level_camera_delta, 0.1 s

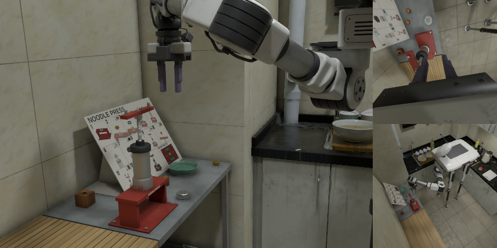R -48 128 992, -1 100 0, 91 1 -40, 34. Base. Camera 501, -1 23 97, 100 4 0

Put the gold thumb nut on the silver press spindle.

R500500500 B455489499
